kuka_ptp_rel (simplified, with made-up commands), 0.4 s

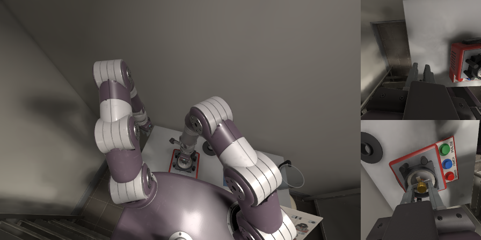R joints -48 42 19 108 2 10 141, 294 69 207, 0 0 -100, -100 8 0, 36. L joints 26 36 16 114 -1 15 -39, 368 341 251, 0 0 -100, -24 -97 0, 17. Torso joints 906. Base. Camera 13 24 973, 57 16 -81, 28 -96 0

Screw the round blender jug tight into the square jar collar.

R: PTP_REL {A1 14.04, A2 -9.14, A3 3.51, A4 10.99, A5 -2.58, A6 -5.27, A7 -34.47}
R: GRIP(67.6)
L: PTP_REL {A1 0.07, A2 0.11, A3 -0.04, A4 -0.13, A5 0.07, A6 0.10, A7 -0.14}
